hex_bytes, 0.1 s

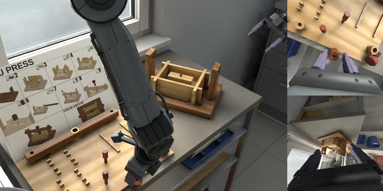R 490 557 1122, -71 66 -22, 52 29 -80, 94. L -12 696 551, -23 94 24, 56 -8 83, 48. Base. Camera 756, 1 60 80, 100 -2 0

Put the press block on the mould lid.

8008008008008008000007DD80187280380B7F97BF800800800
